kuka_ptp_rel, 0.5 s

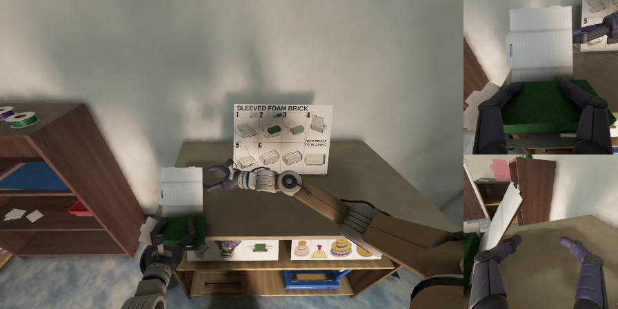R joints 32 28 -36 83 -28 -4 128, 566 -108 81, 65 71 -27, 74 -68 1, 64, tips 0 -40 146, 0 41 146. L joints -9 -4 -36 104 17 -19 78, 440 22 40, 91 -35 -24, -36 -93 0, 65, tips 0 41 146, 0 -41 147. Torso joints 487. Base. Camera 100 -33 549, 73 -29 -62, -36 -93 0

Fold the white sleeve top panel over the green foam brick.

R: PTP_REL {A1 -4.05, A2 1.98, A3 3.52, A4 13.51, A5 -8.89, A6 -7.36, A7 19.44}
R: GRIP(65.7)
L: GRIP(67.3)
